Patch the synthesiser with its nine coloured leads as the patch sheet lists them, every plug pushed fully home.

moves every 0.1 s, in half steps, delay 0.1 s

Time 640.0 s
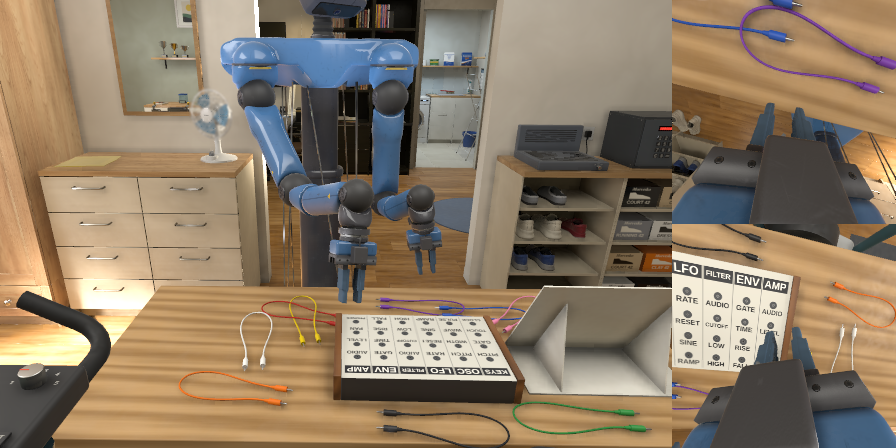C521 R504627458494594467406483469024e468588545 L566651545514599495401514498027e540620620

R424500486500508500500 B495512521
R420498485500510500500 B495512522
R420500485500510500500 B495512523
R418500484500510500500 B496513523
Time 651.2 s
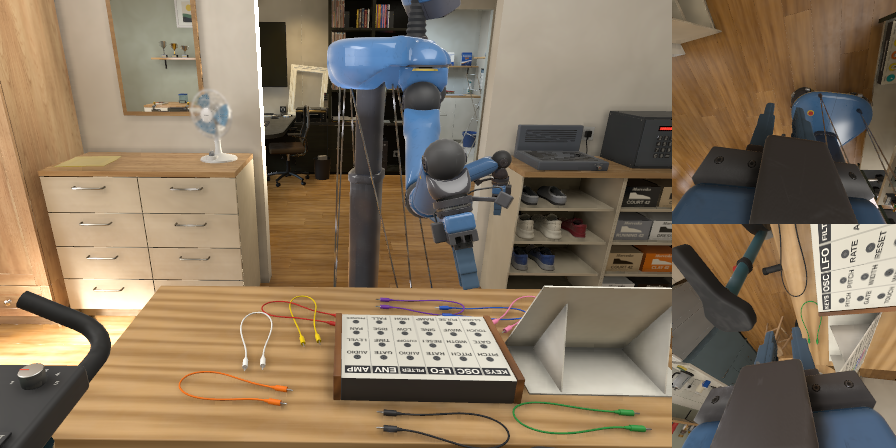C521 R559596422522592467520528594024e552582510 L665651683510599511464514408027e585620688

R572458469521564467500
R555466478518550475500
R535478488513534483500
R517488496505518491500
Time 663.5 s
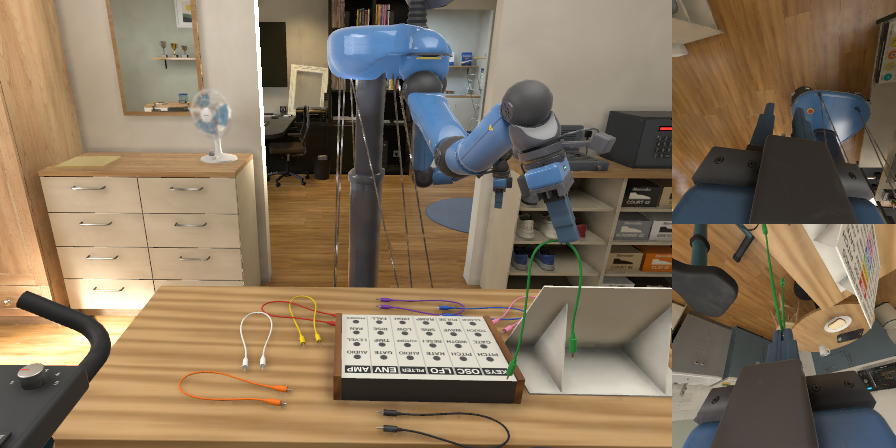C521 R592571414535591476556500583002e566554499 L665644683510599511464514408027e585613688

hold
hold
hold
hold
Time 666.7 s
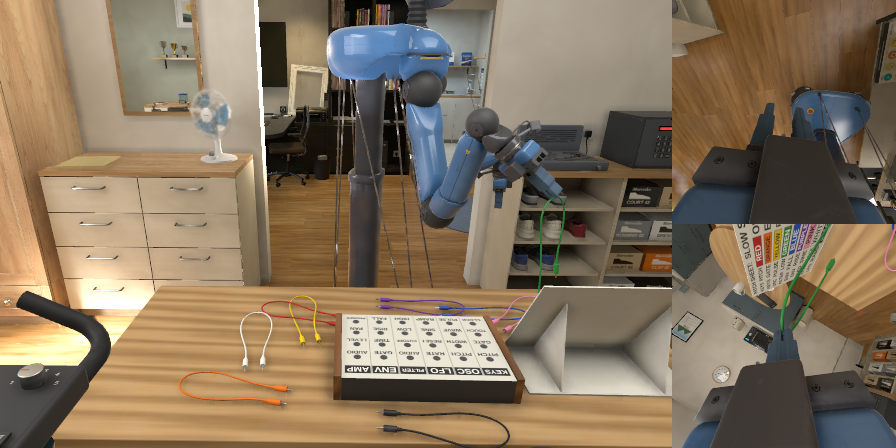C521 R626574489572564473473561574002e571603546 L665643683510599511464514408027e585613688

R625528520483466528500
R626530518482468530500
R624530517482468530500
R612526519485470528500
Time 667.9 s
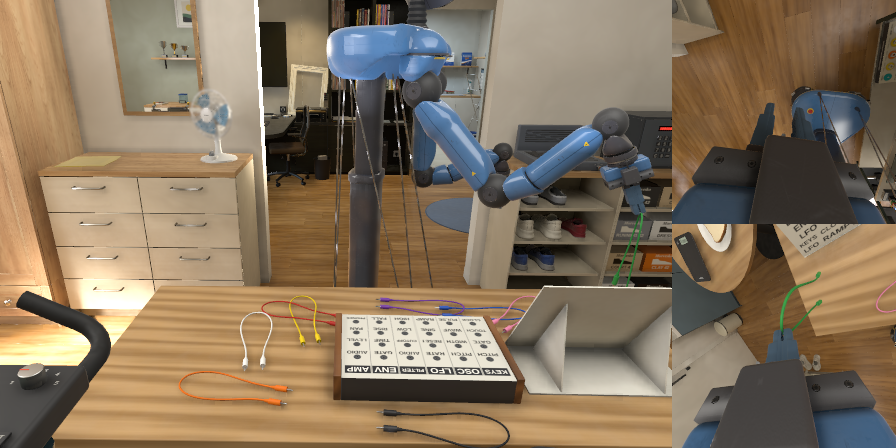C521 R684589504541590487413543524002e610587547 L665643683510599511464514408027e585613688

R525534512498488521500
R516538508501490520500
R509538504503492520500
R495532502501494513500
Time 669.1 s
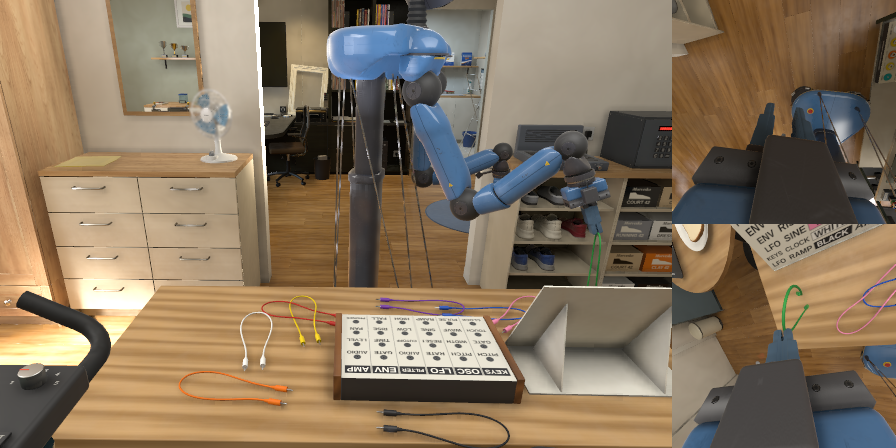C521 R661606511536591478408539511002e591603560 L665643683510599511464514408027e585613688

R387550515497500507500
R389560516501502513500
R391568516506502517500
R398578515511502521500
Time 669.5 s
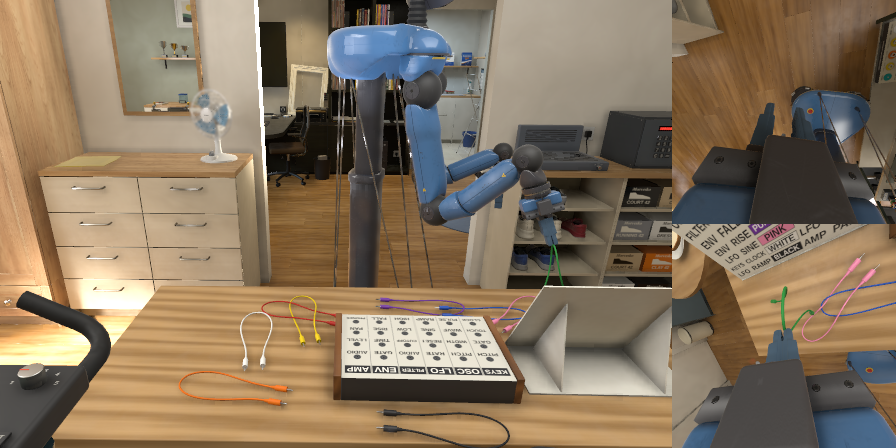C521 R636616514531592476407534510002e571611572 L665644683510599511464514408027e585613688

R407586514516500525500
R416594513520500527500
R427604511524500526500
R441608510526500523500
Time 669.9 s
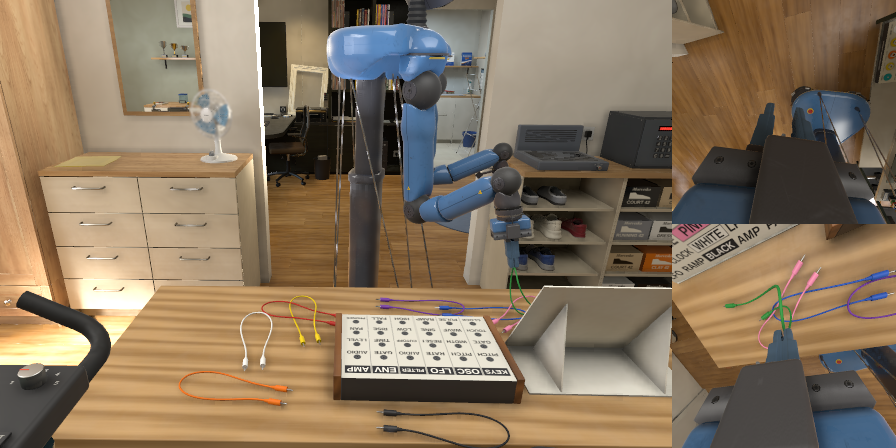C521 R615635517514598487402516513002e561613581 L665643683510599511464514408027e585613688

R455608506521500517500
R471594504513500511500
R483570504
R490546503502500501500
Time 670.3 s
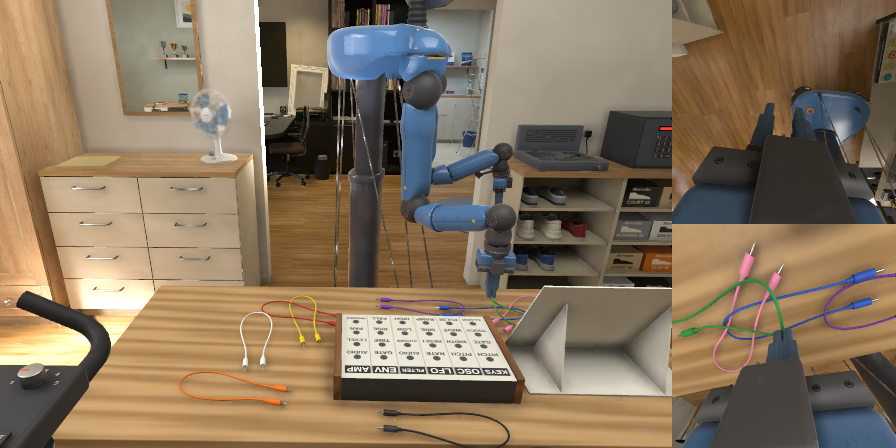C521 R604659519501600503401501515002e560613582 L665644683510599511464514408027e585613688

R493532502
R497520503
R499508502
hold
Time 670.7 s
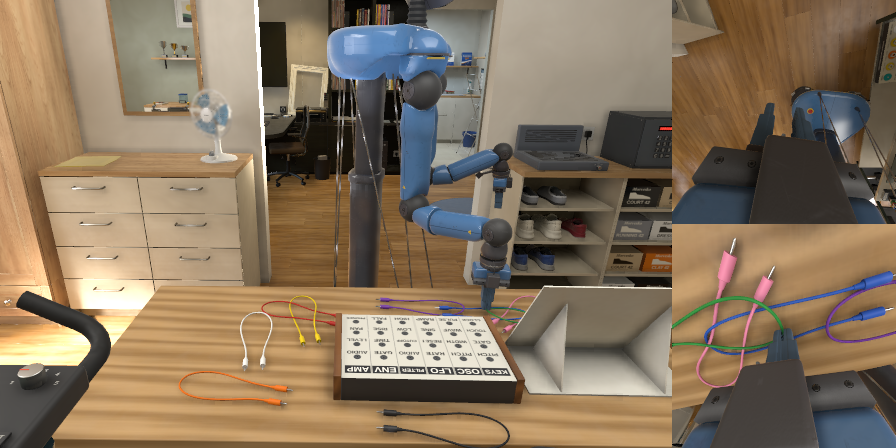C521 R603667519501600504401500515002e559613584 L665644683510599511464514408027e585613688

hold
R500498500500500500523
hold
R500500500
hold
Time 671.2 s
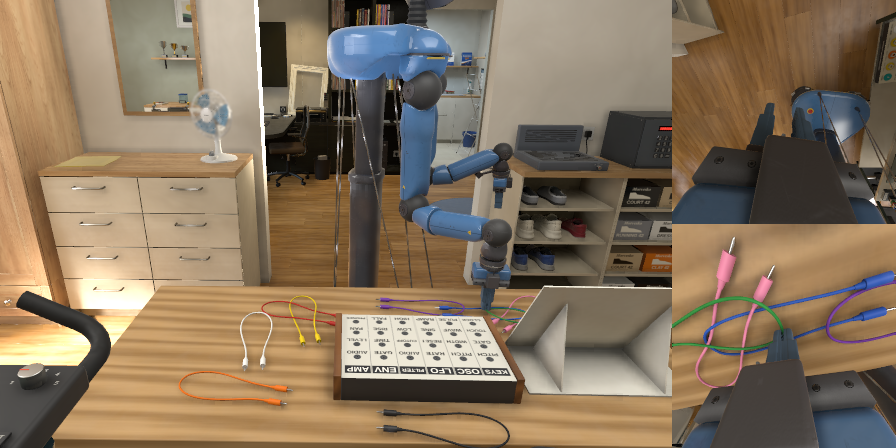C521 R603667519501600504401500515008e559613584 L665644683510599511464514408027e585613688

hold
hold
R500488500
R501470498498500499500
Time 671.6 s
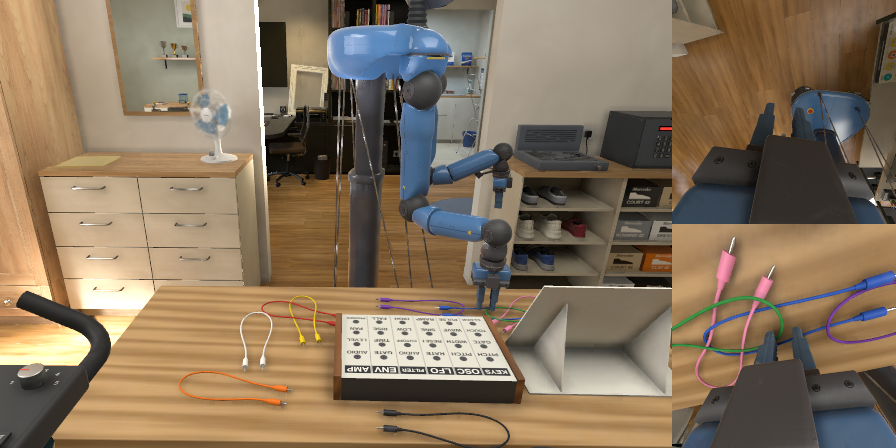C521 R603667519501600504401500515025e559613584 L665644683510599511464514408027e585613688

R503444493496502499500
R503416486495508496500
R500412460495524492500
R498430420496546488500
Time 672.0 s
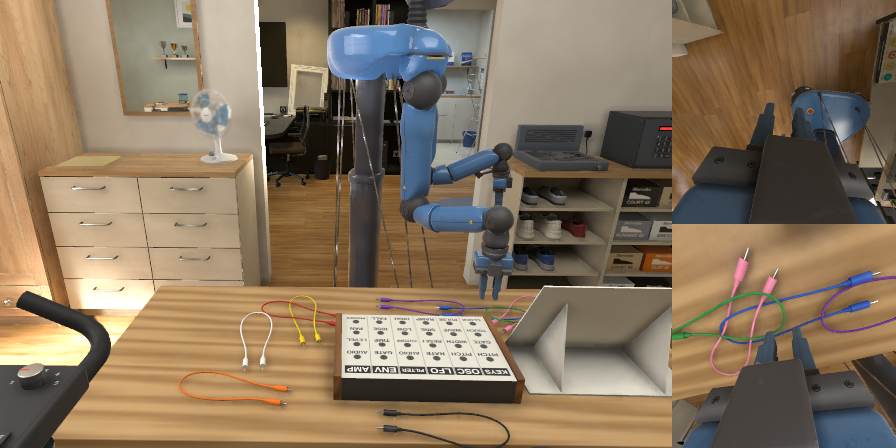C521 R603655518502600501402502517025e559613583 L665644683510599511464514408027e585613688

R494446393499560485500
R487452384502562484500
R476454382499562485500
R470454388499562485500
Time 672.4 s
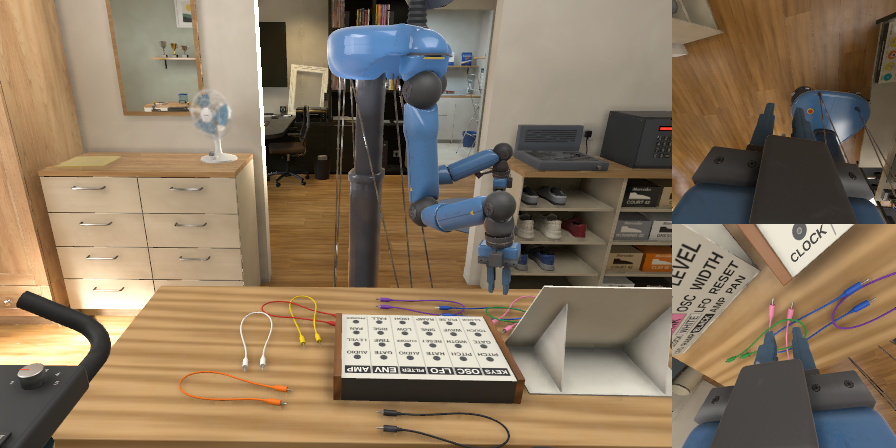C521 R602641497513599497417512555025e565611568 L665644683510599511464514408027e585613688

R467452391501560485500
R465452390501558485500
R465452388502558484500
R465454388504556484500
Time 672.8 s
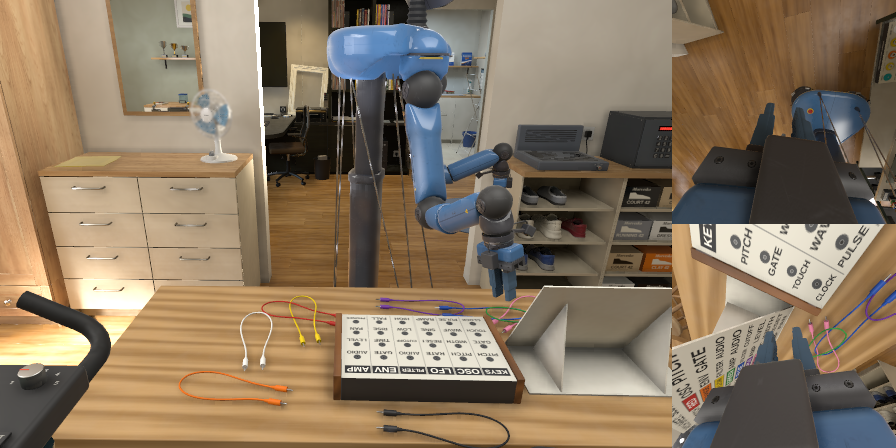C521 R595631472521597490453519586025e566605549 L665644683510599511464514408027e585613688

R464454388506556483500
R465452390508558484500
R465450390508558484500
R466446393509558482500
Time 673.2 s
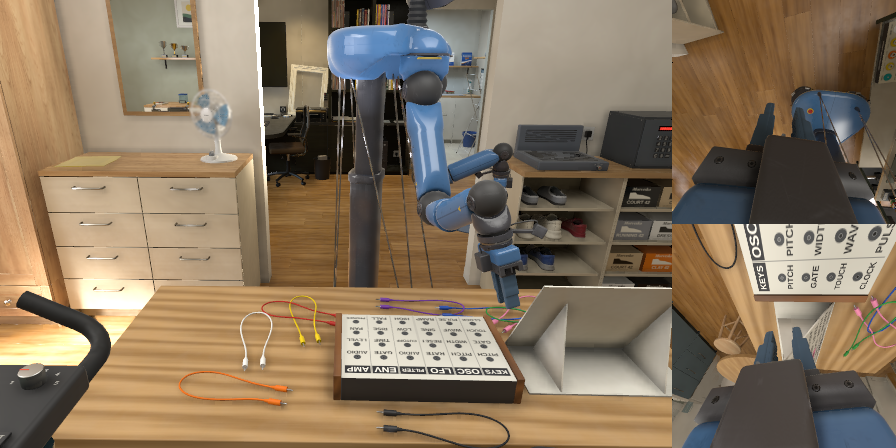C521 R587621447528595485496517598025e564595530 L665644683510599511464514408027e585613688

R464444398510558480500
R462442409510556480500
R466448427508548484500
R475460448506534489500
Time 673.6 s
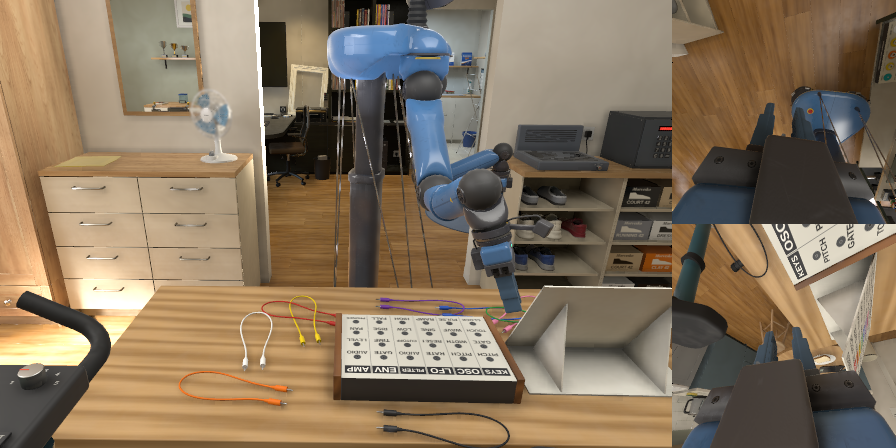C521 R579609424533592479541506591025e559579513 L665644683510599511464514408027e585613688

R485478471503520493500
R495490490
hold
hold
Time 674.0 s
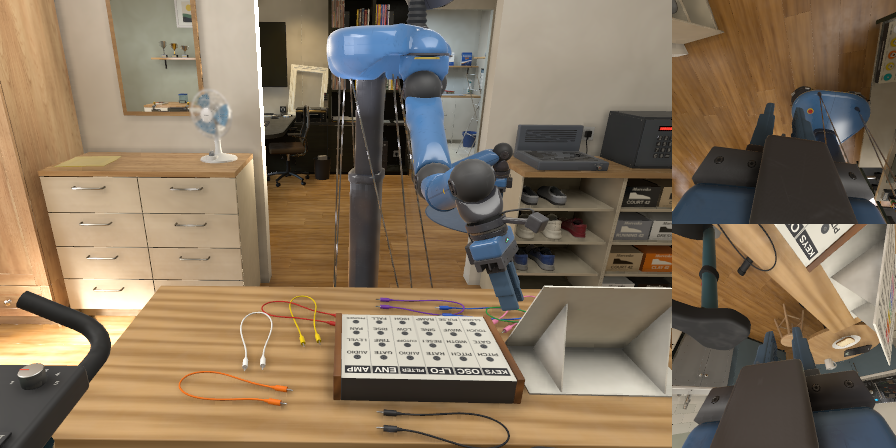C521 R575603417535591476556500583025e556571508 L665644683510599511464514408027e585613688

hold
R500504500 L500502500
R500512500e500510500 L500510500e500512500
R499522502e500524500 L500522500e500524500
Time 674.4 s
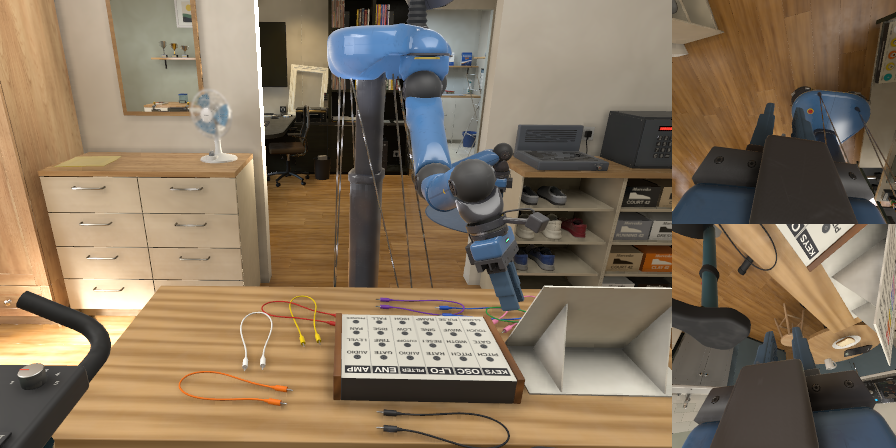C521 R575604417535590476556500583025e557572508 L665644683510599511464514408027e585613688

R499532502e500534500 L500534500e500536500
R500542500e500540500 L500542500e498540499
R500552500e502542501 L500550500e496542500
R500548500e502542501 L500546500e497540501
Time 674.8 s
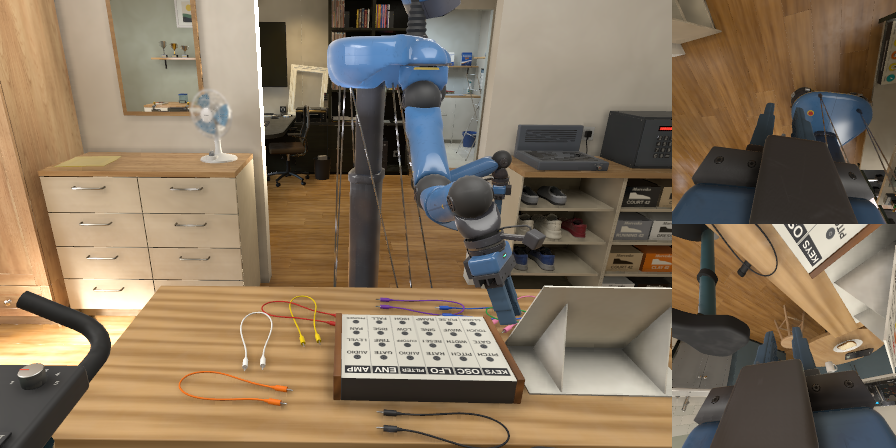C521 R575612417535591476556500583025e556579508 L665653683510599511464514408027e585620688

R500540500e500540500 L497540501e498540499
R500538500e501540498 L499538502e500540500
R499538502e500540500 L500540500e500540500
R499536502e500538500 L500538500e500540500
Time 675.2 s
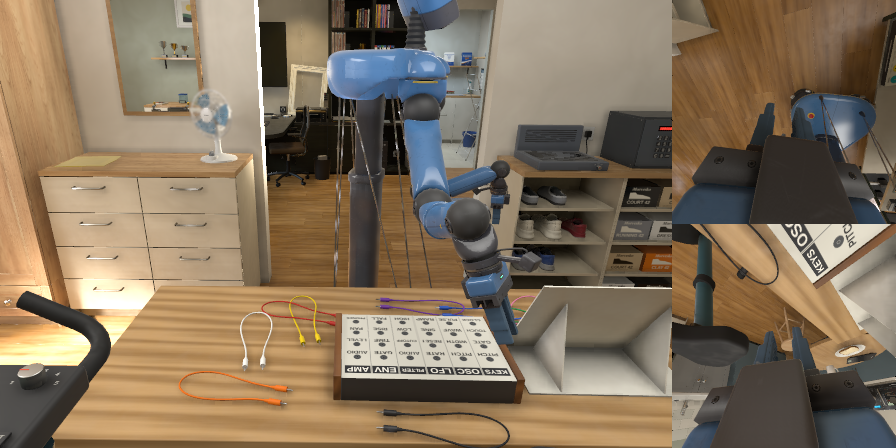C521 R575622417535590476556500583025e557588508 L665662683510599511464514408027e585629688

R500538500e501538498 L500538500e500540500
R500540500e501538498 L500540500e500540500
R500538500e501538498 L500538500e500540500
R500538500e500540500 L500538500e500540500
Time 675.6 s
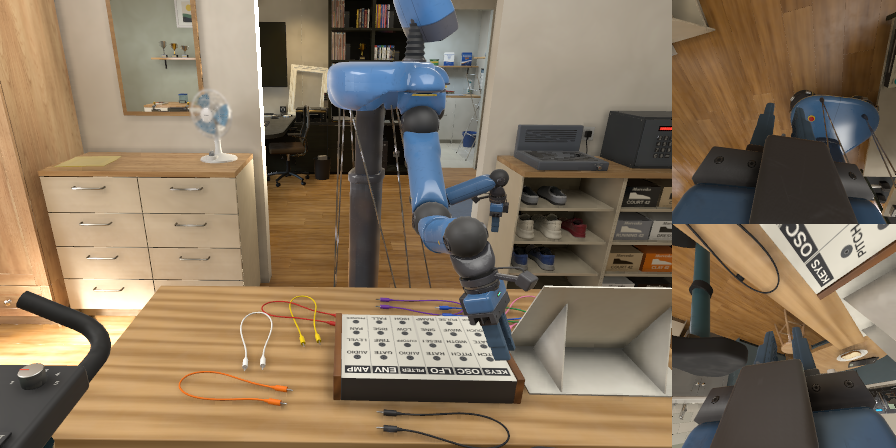C521 R575631417535591476556500583025e557597508 L665671683510599511464514408027e585637688

R500538500e500540500 L500538500e500540500
R499538502e500540500 L500538500e500540500
R500536500e501538498 L500536500e500540500
R500540500e501538498 L499540502e500540500
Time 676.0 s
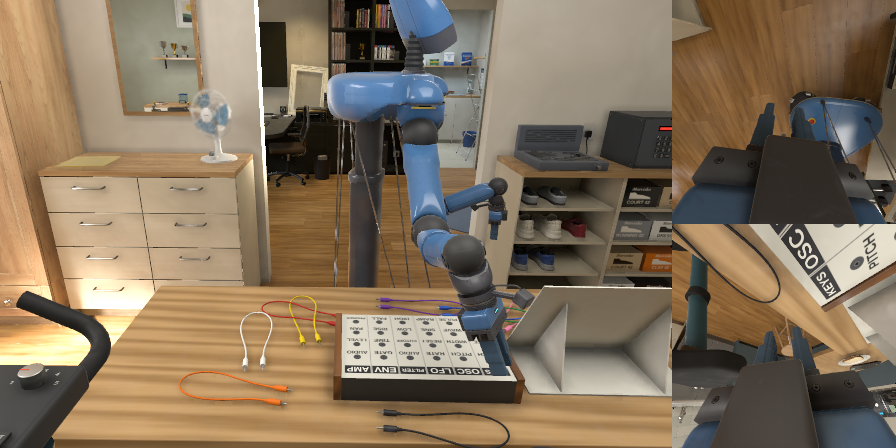C521 R575639417535591476556500583025e557606508 L665680683510599511464514408027e585646688

R500538500e501538498 L499538502e500540500
R499530502e501536498 L500530500e503540499
R500516500e501526498 L500516500e504530500
R500504500
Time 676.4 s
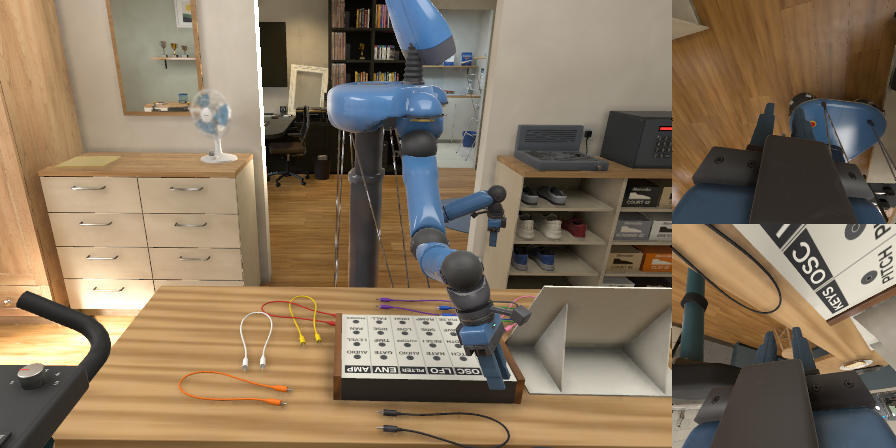C521 R575647417535591476556500583025e557614508 L665687683510599511464514408027e585655688

hold
hold
hold
hold
R507522494505502504500
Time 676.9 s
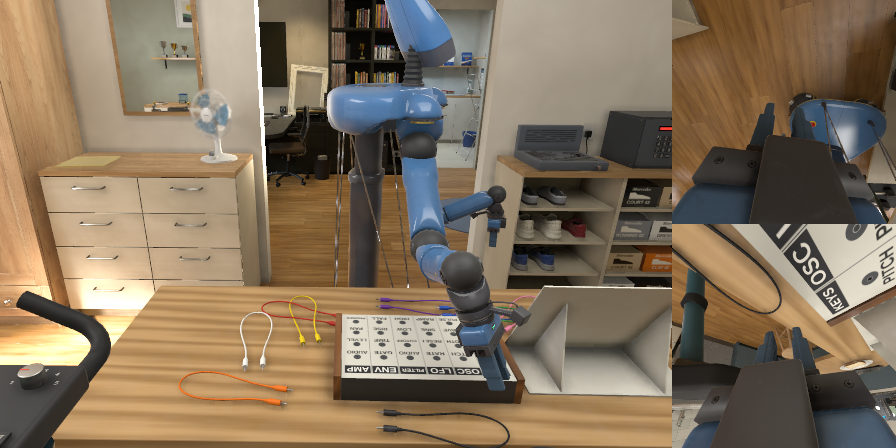C521 R575647417535590476556500583025e557615508 L665687683510599511464514408027e585656688

R513548488507504509500
R518574486510504512500
R517588489510504514500
R511570494505504510500
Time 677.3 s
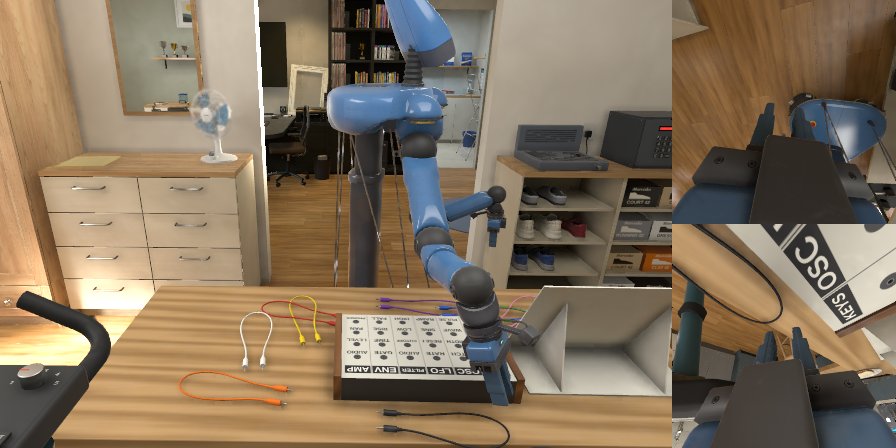C521 R578657415529594480558499582025e559612506 L665687683510599511464514408027e585657688

R504546500
R500524500
R497510501500500500500
R500502500
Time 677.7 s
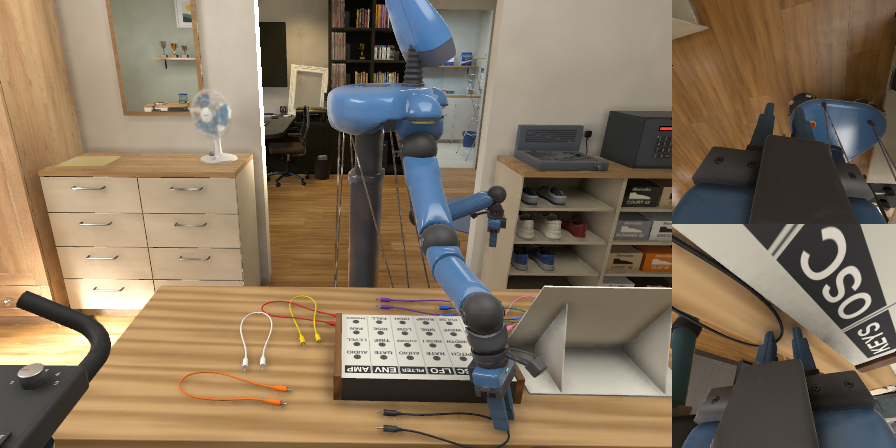C521 R579668414525595482559500581025e562610505 L665687683510599511464514408027e585657688

hold
R500502500
R500502500500500500476
hold
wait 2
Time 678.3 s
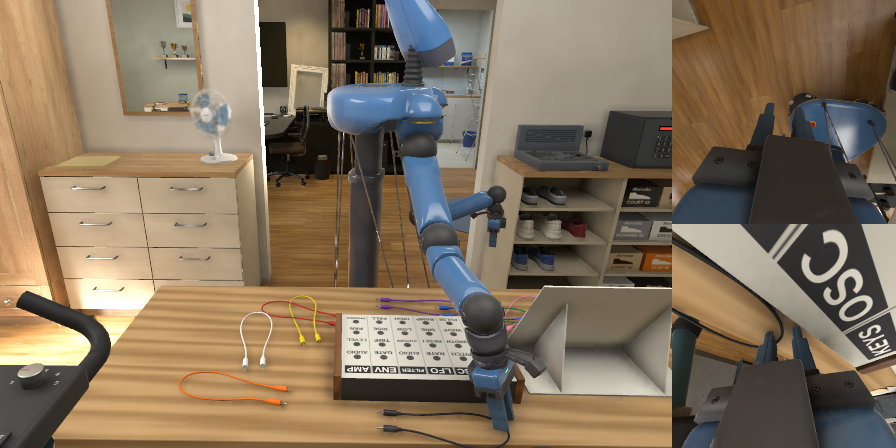C521 R579668414525595482559500581025e562610505 L665687683510599511464514408027e585657688

hold
hold
hold
hold
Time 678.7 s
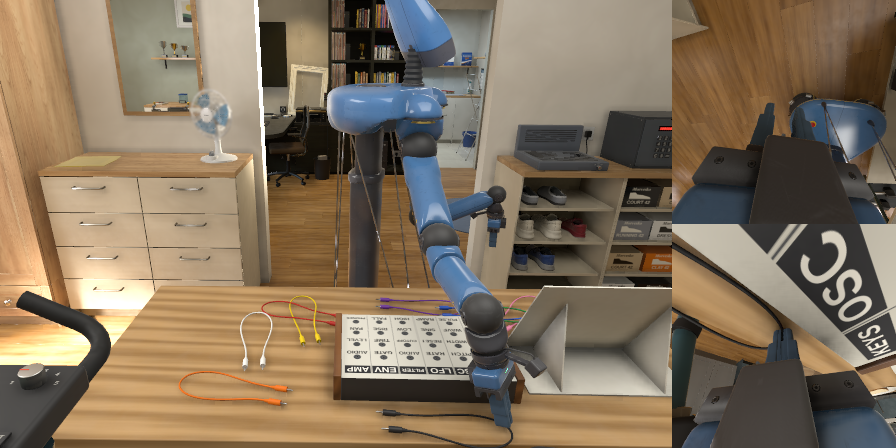C521 R579668414525595482559500581002e562610505 L665687683510599511464514408027e585657688

R497484497
R494460493499500497500
R489426494498500495500
R484402496498500495500 L500500500
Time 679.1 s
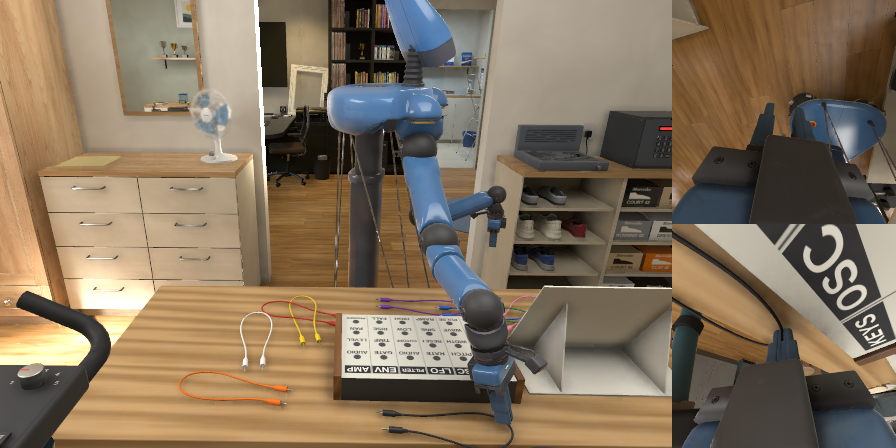C521 R578664413525595482559500581002e561609504 L665687683510599511464514408027e585657688

R480388497496500494500
R475382497495500492500
R470382499495502490500
R467384502495500490500
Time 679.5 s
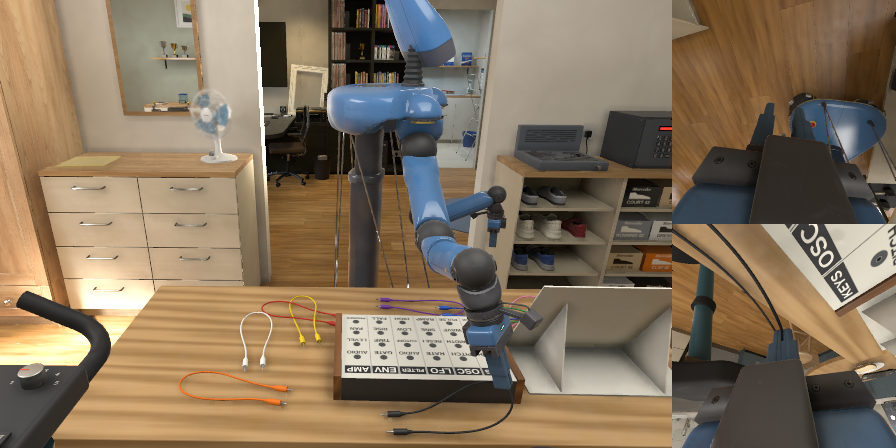C521 R574641413530593478559500581002e558606503 L665687683510599511464514408027e585657688

R466390506493500491500
R468398511493500491500
R474422512496498494500
R484452509497498497500
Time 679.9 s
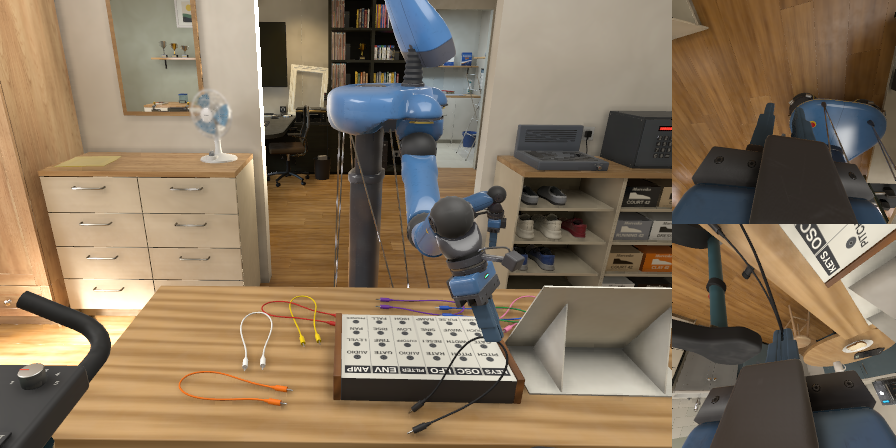C521 R567616414536589473560500580002e551601500 L665687683510599511464514408027e585657688

R492478503
hold
hold
hold
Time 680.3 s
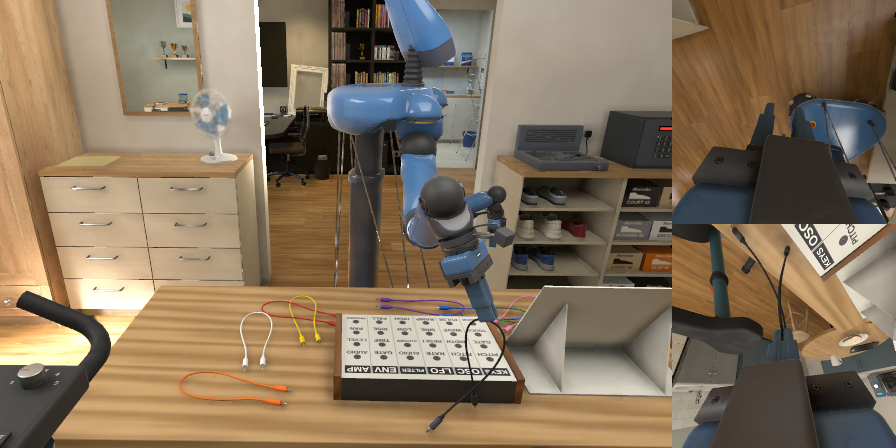C521 R564610415538588472559500581002e549598500 L665687683510599511464514408027e585657688

hold
hold
R500498500
R500492500e500492500 L500492500e500494500
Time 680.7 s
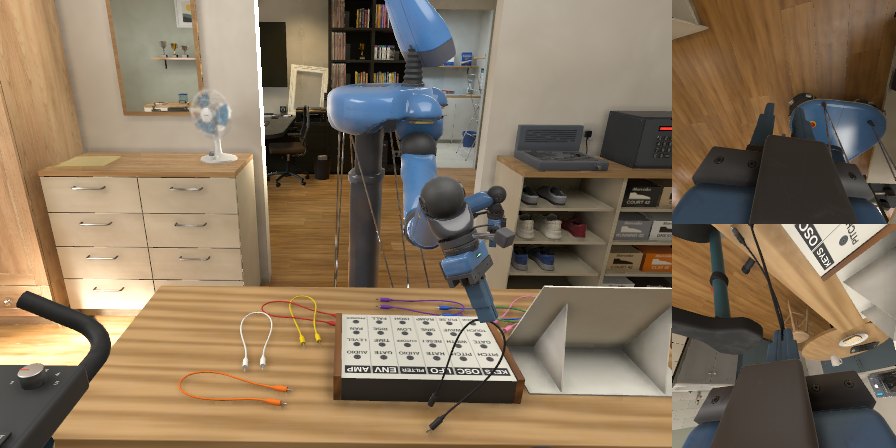C521 R565610415538588472559500581002e550598500 L665687683510599511464514408027e585657688

R500480500e500480500 L500480500e500482500
R499468502e500468500 L500468500e500468500
R499456502e500458500 L499458502e500460500
R499448502e501452498 L499448502e503458499
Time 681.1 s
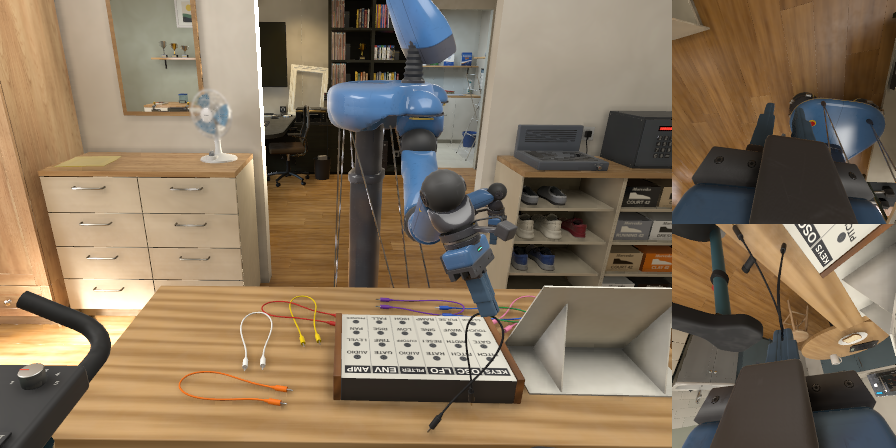C521 R565606415538588472559500581002e550594500 L665683683510599511464514408027e586653688

R500448500e501452498 L500450500e503458499
R500456500e501456498 L500458500e500458500
R500458500e500458500 L500458500e500458500
R500458500e500458500 L500458500e500458500
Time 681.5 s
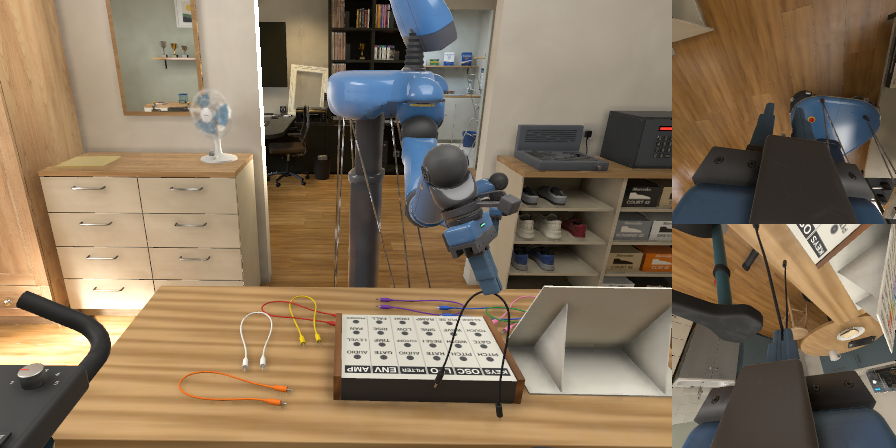C521 R565595415538588472559500581002e549584499 L665672683510599511464514408027e586643688

R500458500e500458500 L500458500e500458500
R499458502e500458500 L500458500e500458500
R499456502e500458500 L500458500e500458500
R500458500e500458500 L500460500e500458500
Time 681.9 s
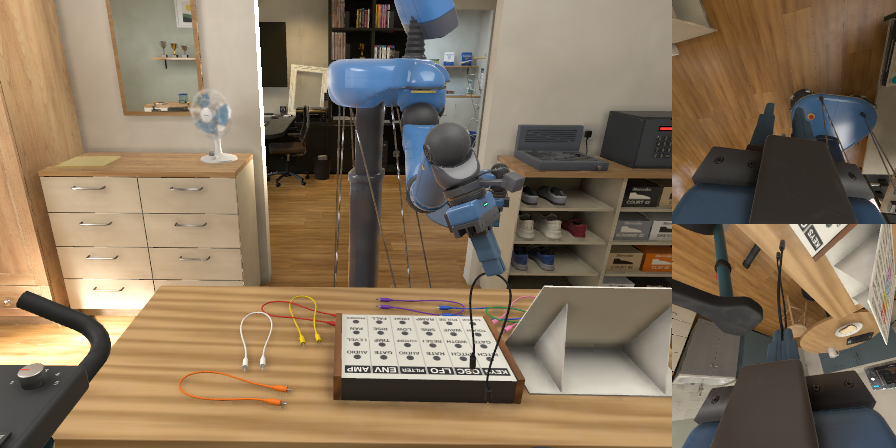C521 R565585415538588472559500581002e549575499 L665663683510599511464514408027e586634688

R500458500e500458500 L500458500e500458500
R500460500e500458500 L499460502e500458500
R500466500e499462502 L499466502e497458501
R499478502e501474503 L500480500e496466500
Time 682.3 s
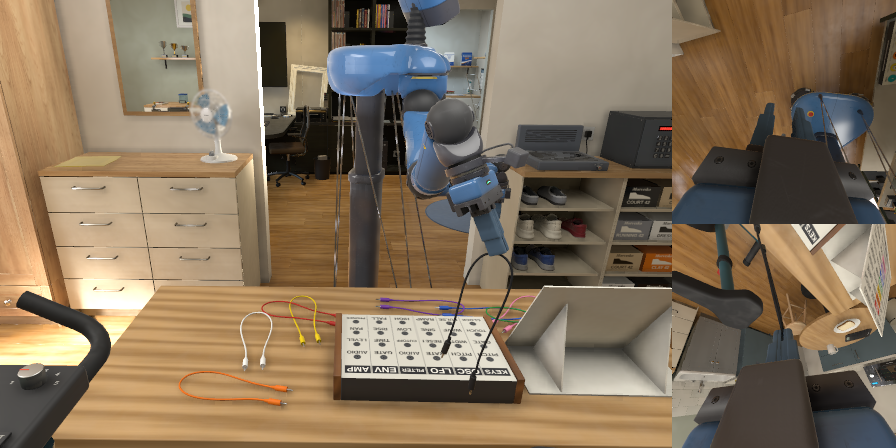C521 R565576415538588472559500581002e549565499 L665654683510599511464514408027e586625688

L500492500
hold
hold
hold
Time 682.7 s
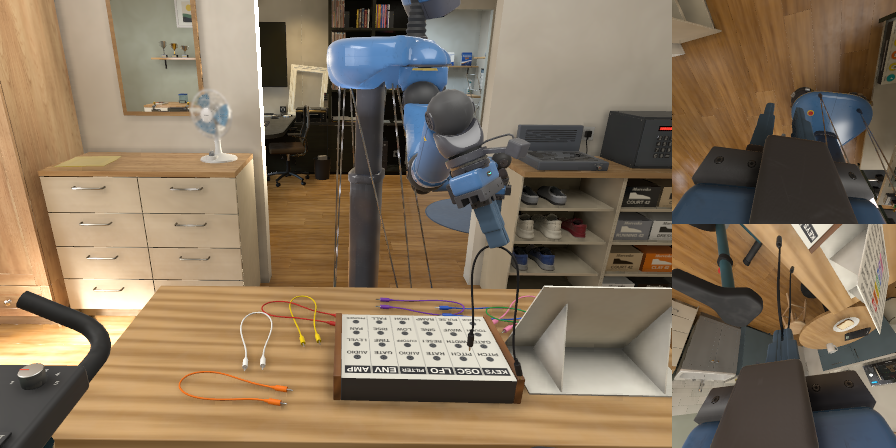C521 R564574415538588472559500581002e549563500 L665651683510599511464514408027e585620688

hold
hold
R500498500
hold
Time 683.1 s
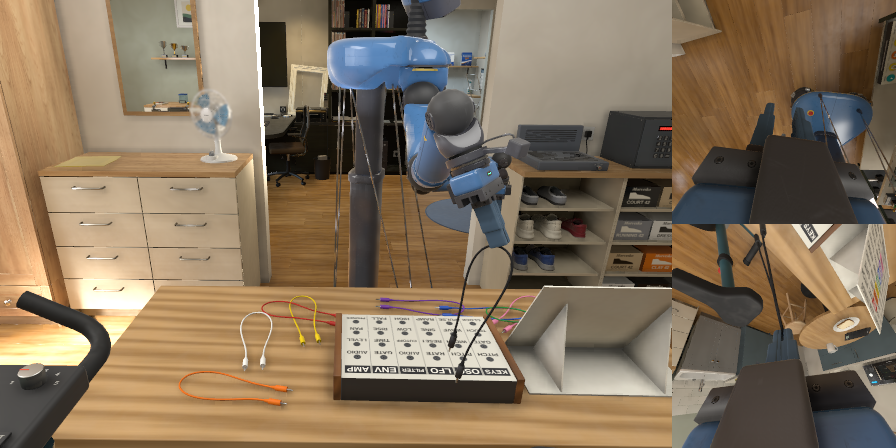C521 R564574415538588472559500581002e549562500 L665651683510599511464514408027e585620688

hold
hold
hold
B499500499
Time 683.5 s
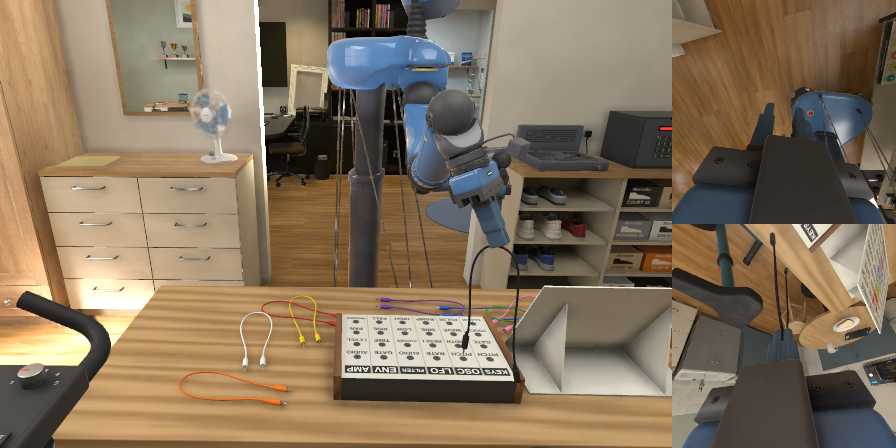C521 R565574415538588472559500581002e550562500 L665651683510599511464514408027e585620688

B494498495
B486496486
B476494477
B466492469
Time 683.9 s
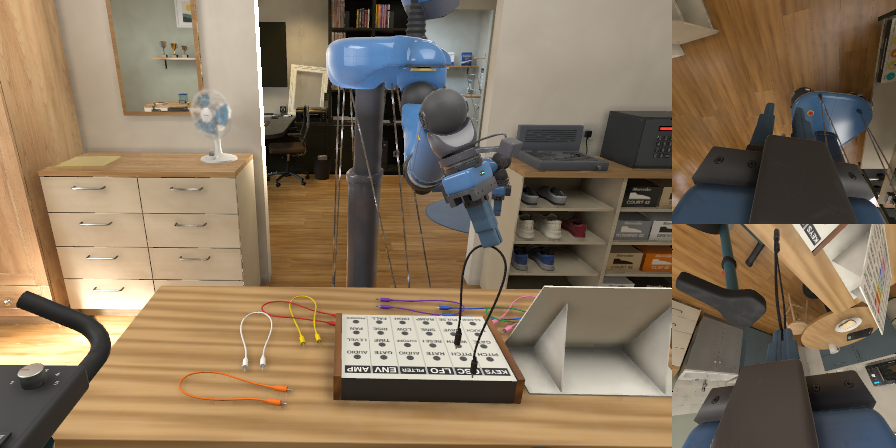C521 R559573415537589472561500580002e544562500 L664652681509599511462514409027e583620688

B458490462
B452489455
B447488451
B444488448
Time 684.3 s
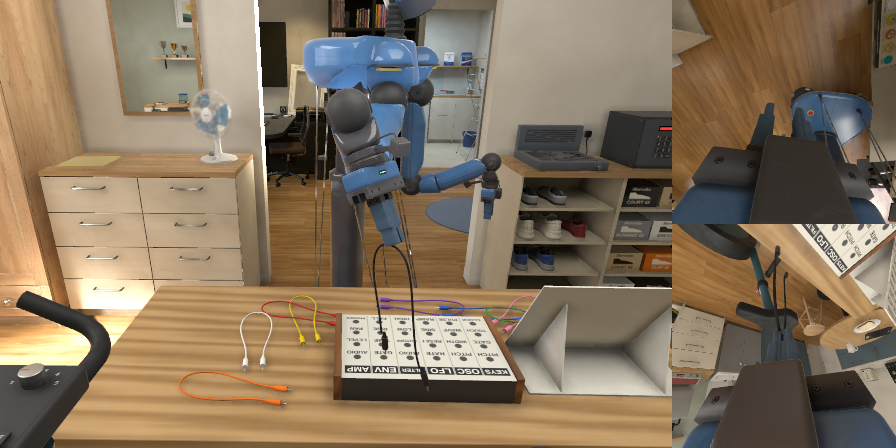C521 R513574417534588468569500572002e510562503 L649651669511599510452514414027e571620685

B444488447
B444488447
B446488449
B450489452
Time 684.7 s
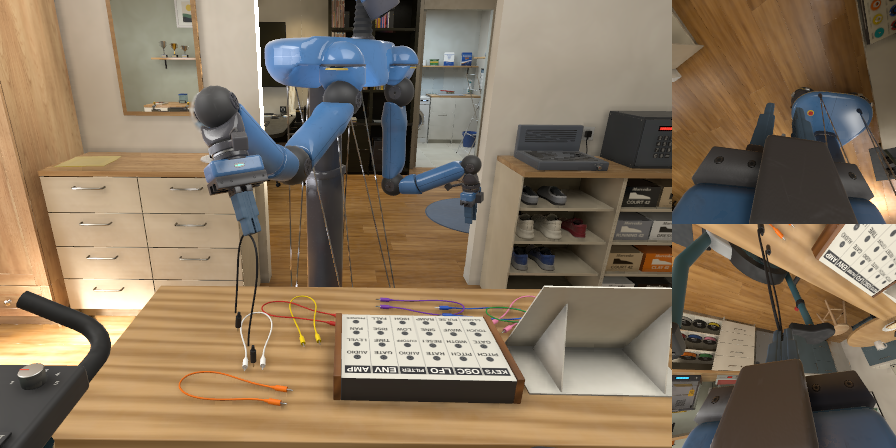C521 R452574428528588463580500560002e462562514 L627651655513599508438514423027e552620684

B455490457
B462491464
B470493472
B480495480
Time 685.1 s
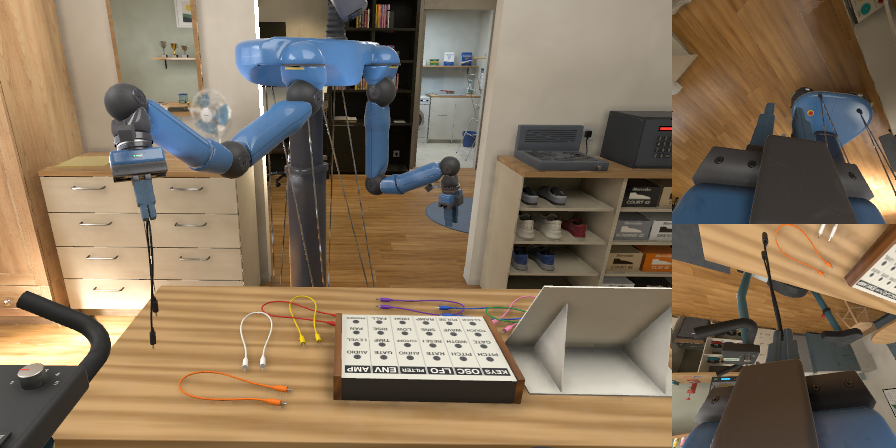C521 R402574445523588459587500549002e425562528 L606651647514599506428514432027e536620685

B489497489
hold
hold
hold
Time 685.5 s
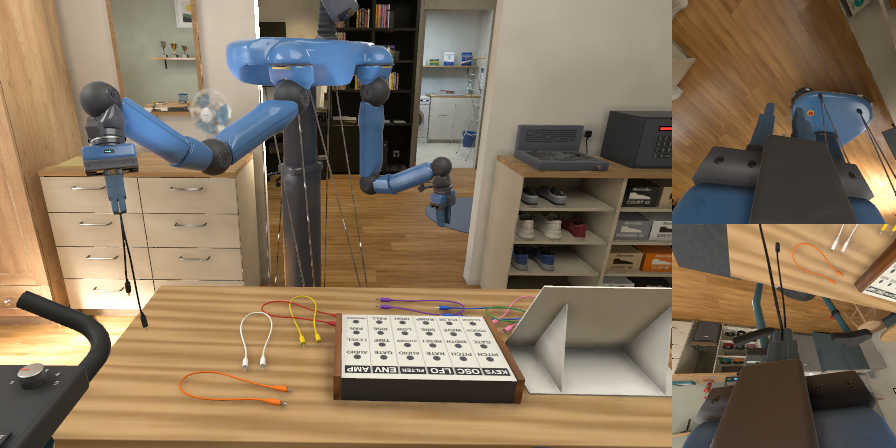C521 R389573452522588458589500545002e415562534 L601651645514599506426514434027e532620686

hold
hold
hold
hold
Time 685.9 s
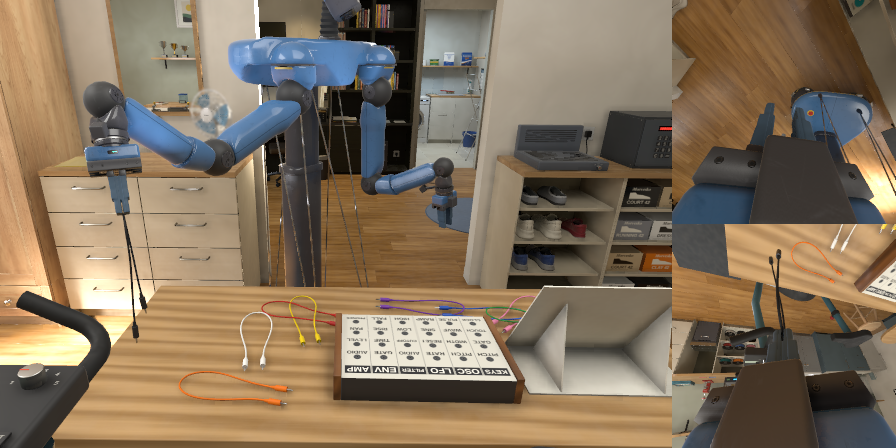C521 R390574451521588458589500545002e415562533 L602651645514599506426514434027e532620685

hold
hold
hold
hold
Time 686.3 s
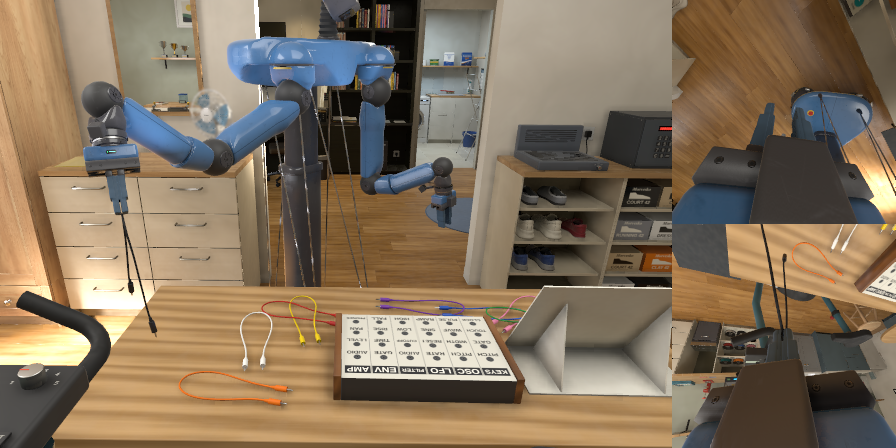C521 R390574451521588458589500545002e415562533 L601651645514599506426514434027e532620685

hold
hold
hold
hold
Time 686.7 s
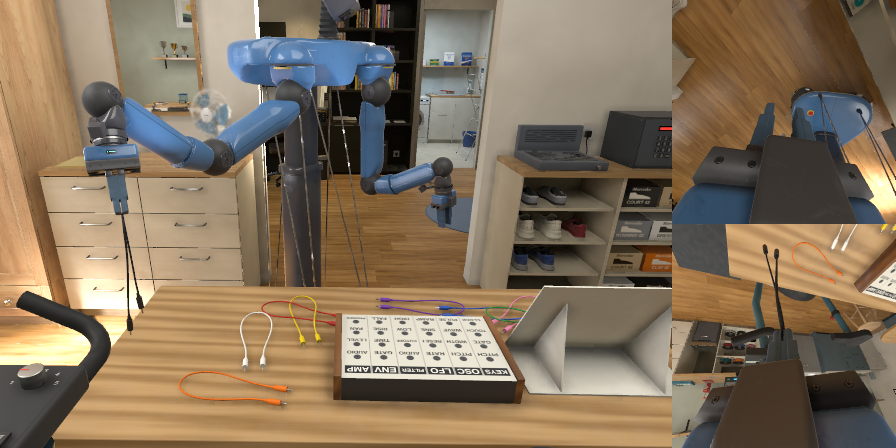C521 R390573451521588458589500545002e415562533 L601651645514599506426514434027e532620685

hold
hold
hold
hold
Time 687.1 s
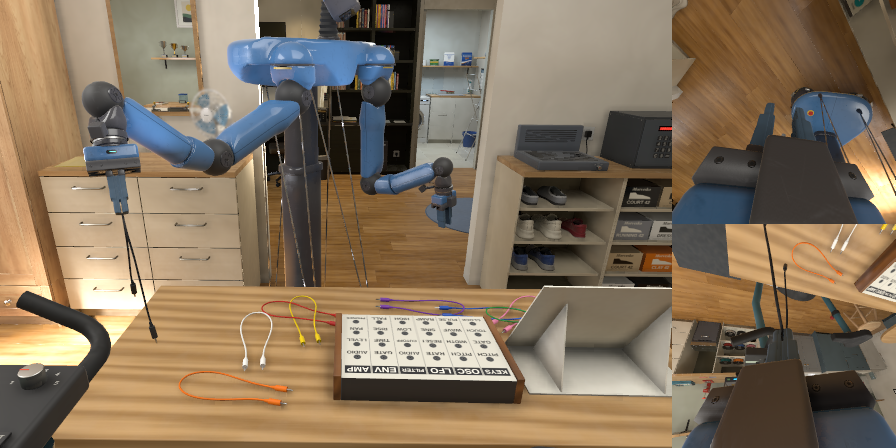C521 R390573451521588458589500545002e415562533 L601651645514599506426514434027e532620685

hold
hold
hold
hold
